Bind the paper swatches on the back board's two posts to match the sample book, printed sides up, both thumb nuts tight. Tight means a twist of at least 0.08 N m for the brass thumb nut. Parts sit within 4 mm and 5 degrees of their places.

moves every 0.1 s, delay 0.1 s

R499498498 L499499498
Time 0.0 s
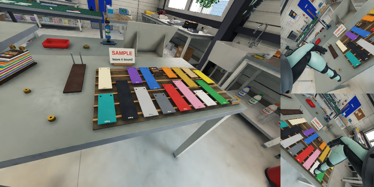C542 R569495311500600500464500593081t513490603i518589604m503590605e615498247 L480490281500600500537500407081t513510603i518411604m503410605e430480227 E477522

R500495497 L500495497e501495495
R501487495501500500500e500487494 L501487495501500500500e504482485
R501479494e500475488 L501478494e505471479
R501473494501500500500e498467487 L501473493501500500500e506468481
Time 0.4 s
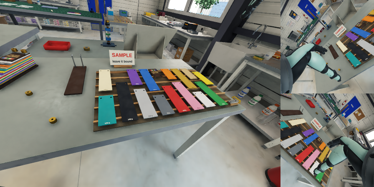C541 R568495312500600500463500593081t513490603i518589604m503590605e614499247 L479490282500600500537500407081t513510603i518411604m503410605e430480225 E477522

R500471496e496465489 L500471495501500500500e508470485
R499475499e497469493 L498475500e506474490
R499480501e500473495 L498481502e504477493
R499481502e501474495 L498482502e503478494
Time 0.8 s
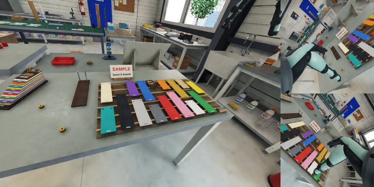C537 R565498320500600501462499593081t513490603i518589604m503590605e609499252 L476493289500600501538501407081t513510603i518411604m503410605e430481225 E477522

R499480500e500473496 L499480500e503477495
R498480499e500473496 L499480499500500500500e503478496
R498483500e500475498 L498483500e502479497
R498489501500500500500e502479499 L497490502e500482498
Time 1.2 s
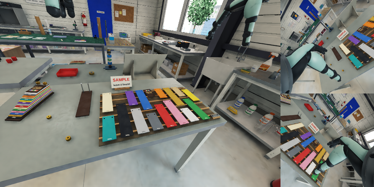C534 R561503328500600501462499592081t513490603i518589604m503590605e606500256 L473498297500600501538501408081t513510603i518411604m503410605e429483228 E477522

R498497502 L498498502499500499500e499492501
L498501501e499499502
R499500500500500500500
hold
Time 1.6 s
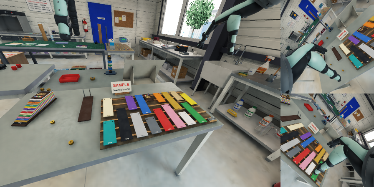C533 R559507332500600500462500592081t513490603i518589604m503590605e606499259 L471503301500600499538499408081t513510603i518411604m503410605e428484230 E477522

hold
R500496496 B501500500
L500497497 B508500501
B519501502
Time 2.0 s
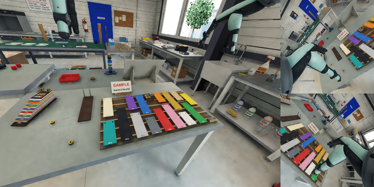C533 R559507332500600500462500592081t513490603i518589604m503590605e606499259 L471502300500600500538500408081t513510603i518411604m503410605e428484230 E477522

B532502502
B543503503
B550503504
B555504504
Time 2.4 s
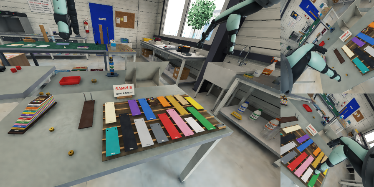C533 R559507333500600500462500592081t513490603i518589604m503590605e606499257 L471502301500600500538500408081t513510603i518411604m503410605e429484229 E477522

B557504505
B556503505
B552503504
B545503503
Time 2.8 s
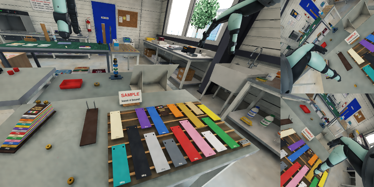C533 R560507332500600500462500592081t513490603i518589604m503590605e608499255 L471502300501600500538499408081t513510603i518411604m503410605e430483227 E477522

B535502503
B523501502
hold
hold
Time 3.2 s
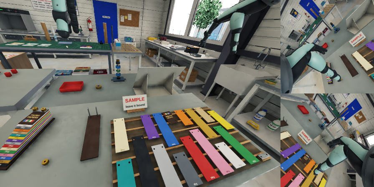C533 R560507331500600500462500592081t513490603i518589604m503590605e608499256 L472502299501600499538499408081t513510603i518411604m503410605e429483227 E477522

hold
hold
hold
hold
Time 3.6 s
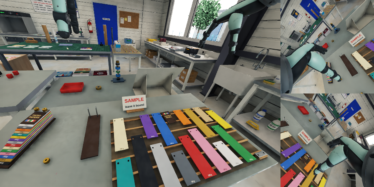C533 R559507332500600500462500592081t513490603i518589604m503590605e606500260 L471502300500600500538500408081t513510603i518411604m503410605e428484231 E477522

hold
hold
hold
hold
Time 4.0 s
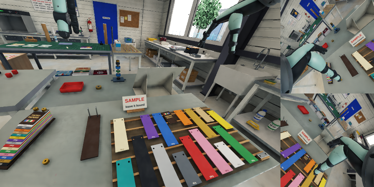C533 R560507332500600500462500592081t513490603i518589604m503590605e606499259 L471502300500600500538500408081t513510603i518411604m503410605e428483230 E477522

E500501
E498517
E495545
E491575
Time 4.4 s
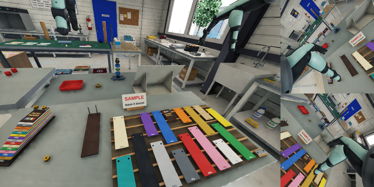C535 R559506333500600500461500592081t513490603i518589604m503590605e606498259 L471501301500600500539500408081t513510603i518411604m503410605e428483230 E477524

E489591
E489586
E493560
hold
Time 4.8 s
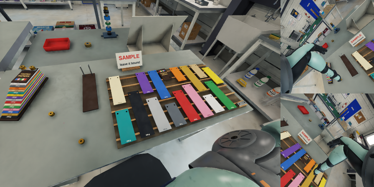C557 R553498340500600500457500590081t513490603i518589604m503590605e603490269 L466493304500600500543500410081t513510603i518411604m503410605e427474232 E474546

hold
hold
hold
hold
hold
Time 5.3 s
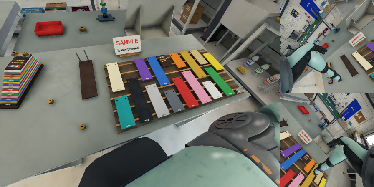C559 R552497341500600500457500590081t513490603i518589604m503590605e603489270 L466492304500600500543500410081t513510603i518411604m503410605e427473232 E474549

hold
hold
Li501500500
Li502500500m501500500
Lm502500500
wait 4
L498500500502502501500t500499500i500504501m500502500
L497500503503504503500t500493501i500510501m500507500e492507507
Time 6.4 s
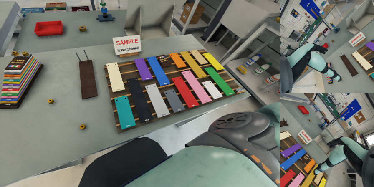C559 R552497341500600500457500590081t513490603i518589604m503590605e603489270 L466492305500600500543500410081t513510603i520411604m505411605e427473232 E474549

L495501506505507505500t500488501i500514501m500512500
L493503508507509507500t500485501i500512500m500512500e485512509
L491503510509512509500t500488500i500511500m500512500
L490503512510515511500t500488500i500511500m500512500
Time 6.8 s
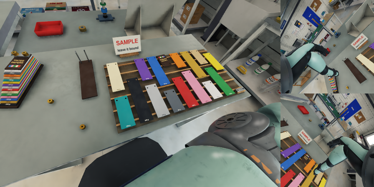C560 R552497341500600500457500590081t513490603i518589604m503590605e603489270 L463494309490599512528514405056t513495605i520428606m505425605e420478235 E474549

L489503514512518514500t500487500i500511500m500512500
L487504515514521517500i500505500m500511500
L486504515515522519500t500497500i500504500m500505500
L485504514515522519500t500497500m500503500
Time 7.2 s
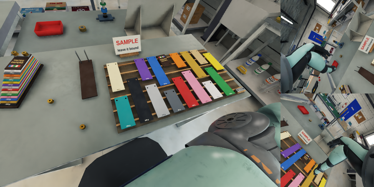C560 R552497341500600500457500590081t513490603i518589604m503590605e603489270 L458495316475591533497533406034t513484605i520437606m505437605e412485238 E474549

L485503513514521520500t500493499i500506499m500503499
L486503513514521521500t500499500i500501500m500501500
L487503511515520522500t500501500
L487504510515520523500t500502500
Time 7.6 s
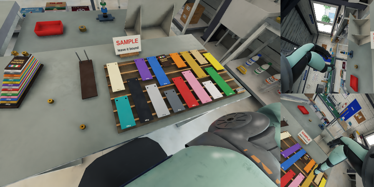C560 R552497341500600500457500590081t513490603i518589604m503590605e603489270 L451497324463567565451545426029t513481605i520440605m505439605e397500239 E474549

L487504509515519524500
L487505508516518524500
L489506506516518525500e481524489
L490507506515517526500e485518488
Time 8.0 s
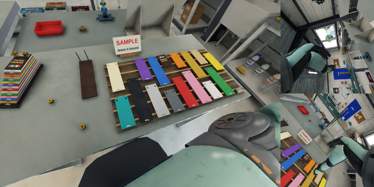C559 R552497341500600500457500590081t513490603i518589604m503590605e603489270 L446498329466535587418534454030t513482604i520440606m505439605e388512235 E474549

L491509505515516527500
L491511504516516529500
L492512504516515530500
L494514504516515530500e500487486
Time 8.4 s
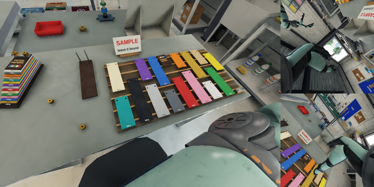C559 R552497341500600500457500590081t513490603i518589604m503590605e603489270 L442503332480500598402500480030t513482604i520440606m505439605e384516229 E474549

L495515503515515530500e508467482
L494515502515513529500e517456486
L492517502515513530500e518464494
L493523501513514533500e514479502
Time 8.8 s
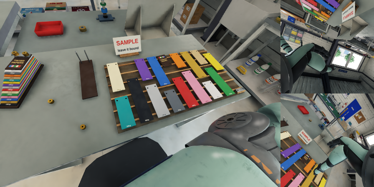C559 R552497341500600500457500590081t513490603i518589604m503590605e603489271 L440509334508474596409458496030t513482604i520440606m505439605e389502223 E474549

L492526503512514533500e510489508
L490527503512514534500e508494511
L489528502511515535500e508496513
L489529501510516534500e508497514
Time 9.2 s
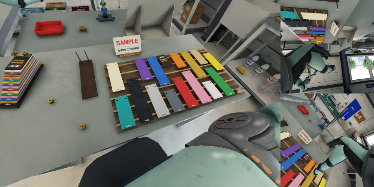C559 R552497341500600500457500590081t513490603i518589604m503590605e603489270 L438520335540469586438422501030t513482604i520440606m505439605e391499225 E474549

L487530501508516534500
L486531501507516534500
L484532500505517533500
L482532499503517533500
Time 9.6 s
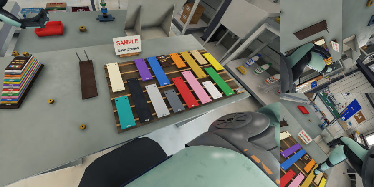C559 R552497341500600500457500590081t513490603i518589604m503590605e603489270 L432535335572490569486401500030t513482604i520440606m505439605e395498232 E474549

L481531498501517532500e508503516
L480530497499517530500e505508517
L479530496496517528500e506509518
L478529495494516527500e507509519
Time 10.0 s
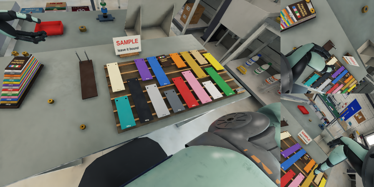C559 R552497341500600500457500590081t513490603i518589604m503590605e603489270 L422553334584532543537407497030t513482604i520440606m505439605e398500240 E474549

L479525495494514524500e506509516
L481521495493512519500e507509516
L485517495493509515500e506509515
L487513495494507512500
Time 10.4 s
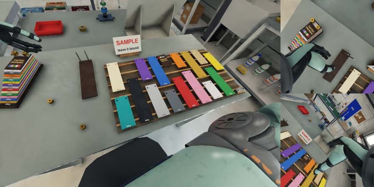C560 R553496341500600500457500590081t513490603i518589604m503590605e603489270 L413564331576561523563422497030t513482604i520440606m505439605e400503246 E474549

L490509495495505509500
L494507496496503506500
L497503497498502503500
L499500498
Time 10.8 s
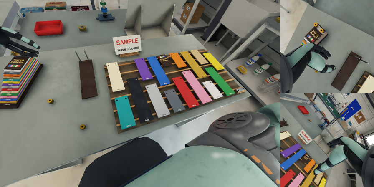C560 R553496341500600500457500590081t513490603i518589604m503590605e603489270 L410568329571569514570428497030t513482604i520440606m505439605e402504248 E474549

hold
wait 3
L500498498
L500497497
hold
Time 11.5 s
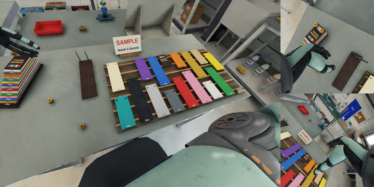C560 R553496341500600500457500590081t513490603i518589604m503590605e603489270 L410568329571569514570428497030t513482604i520440606m505439605e402504248 E474549

hold
L500499499
hold
R500500499
R502506500499499500500
R506519503497496499500
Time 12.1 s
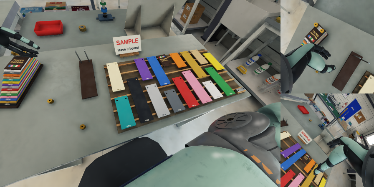C560 R553497341500600500457500590081t513490603i518589604m503590605e603489270 L410568329571569514570428497030t513482604i520440606m505439605e402504248 E474549

R508535507495493498500
R507552508493489497500
R502566506492484497500
R493577501491479498500
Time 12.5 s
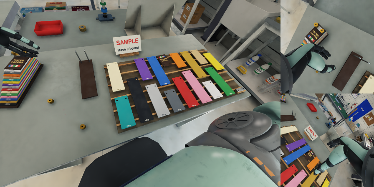C560 R555521344505599490442511580081t513490603i518589604m503590605e612503280 L410568329571569514570428497030t513482604i520440606m505439605e402504248 E474549

R480583492492474498500
R467583480494469499500
R456578468496465501500
R448568457498462503500
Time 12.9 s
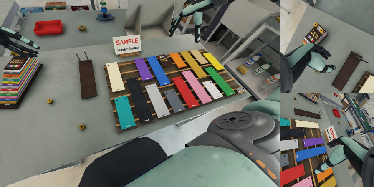C560 R542558337513598485412519544081t513490603i518589604m503590605e616527295 L410568329571569514570429497030t513482604i520440606m505439605e402504248 E474549

R444554450501462506500e480570538
R446540446503463508500
R453528445503467509500
R462517450503472510500
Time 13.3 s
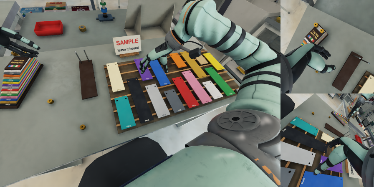C560 R521577317511599494401510496081t513490603i518589604m503590605e609549307 L410568329571569514570429498030t513482604i520440606m505439605e402504248 E474549

R472509460503478509500
R483504472502486506500
R492501486501493503500
hold
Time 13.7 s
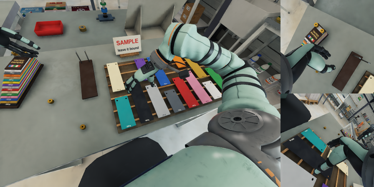C560 R510581302501600500406501467081t513490603i518589604m503590605e599562313 L410568329571569514570428497030t513482604i520440606m505439605e402504248 E474549

hold
hold
hold
R500498498
R500497498
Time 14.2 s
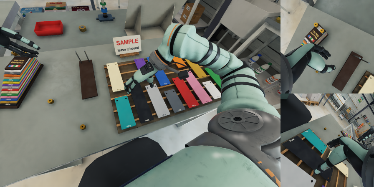C560 R510581302500600500406500467081t513490603i518589604m503590605e599562313 L410568329571569514570428497030t513482604i520440606m505439605e402504248 E474549

hold
hold
hold
R501505499t500505501i500495501m500495500
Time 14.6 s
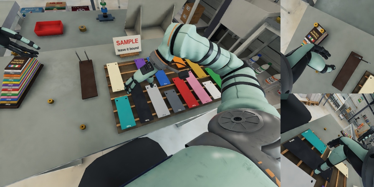C560 R510581302500600500406500467081t513490603i518589604m503590605e599562313 L410568329571569514570428497030t513482604i520440606m505439605e402504248 E474549

R501513499t500510501i500490501m500489500
R500522499t500507502i500495501m500496500e500522493
R500527498501500501500t500520502i500488502m500493500e500527490
R500523498t500503500i500497500m500497500
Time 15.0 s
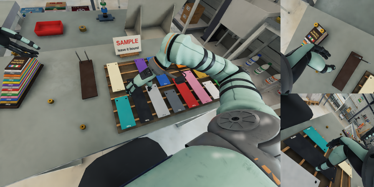C560 R510589302500600500406500467072t513498605i518581606m503582605e599567311 L410568329571569514570428497030t513482604i520440606m505439605e402504248 E474549

R500516499t500511500i500493500m500495500
R500507499t500491498i500505499m500499500
Rt500499500i500501500m500498500
Rt500494499i500503499m500501500
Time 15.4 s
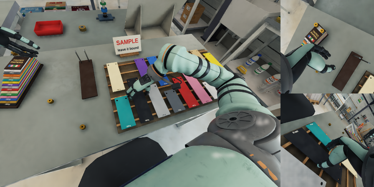C560 R510595302499600500406500467063t513503605i518578606m503578605e600573308 L410568329571569514570428497030t513482604i520440606m505439605e402504248 E474549

hold
Rm500501500
hold
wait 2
R500504499
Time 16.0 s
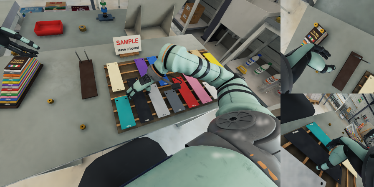C560 R510595302500600500406500467066t512500605i518578605m503579605e600573308 L410568329571569514570428497030t513482604i520440606m505439605e402504248 E474549

R500508499500501500500
R500508499
R500507499
R500504499
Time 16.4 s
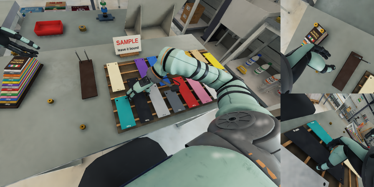C560 R510598302500600500405500468066t512500605i518578605m503579605e600575307 L410568329571569514570428497030t513482604i520440606m505439605e402504248 E474549

hold
hold
Rt501505500i500494500m500494500
Rt502510500i500491501m500491500
Rt502510500i500491500m500491500
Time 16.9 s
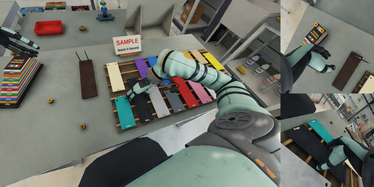C560 R510599302500600500405500468064t513501605i518577605m503577605e601576306 L410568329571569514570428497030t513482604i520440606m505439605e402504248 E474549

Rt501508500i500494500m500493500
Rt501510499i500492499m500491499
Rt501511499i500490499m500491498
Rm500490498
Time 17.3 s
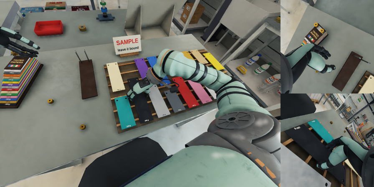C560 R510599302500600500405500468054t514504604i518571605m503570606e601576306 L410568329571569514570428497030t513482604i520440606m505439605e402504248 E474549

Ri500490499m500490498
hold
hold
R500493499
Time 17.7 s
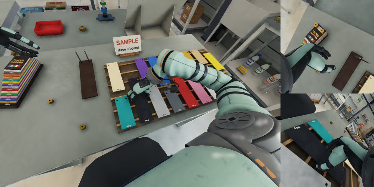C560 R510599302500600500405500468053t515502604i518568605m503568605e601576306 L410568329571569514570428497030t513482604i520440606m505439605e402504248 E474549

R500485499
R499476499500499500500
R498470499e493483512
R492468502e486484516
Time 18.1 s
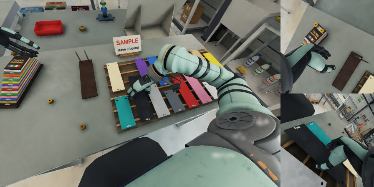C560 R509592302499600501406500467053t515502604i518568605m503568605e599570310 L410568329571569514570428497030t513482604i520440606m505439605e402504248 E474549

R482470507500499500500
R469479512
R459488516
R455493518
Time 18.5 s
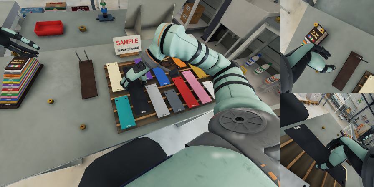C560 R501582305500600500406500466053t515502604i518568605m503568605e589565318 L410568329571569514570429497030t513482604i520440606m505439605e402504248 E474549

R454495519501499501500
R454495518e451504510
R454495518501499501500e451503507
R454496519e452500505
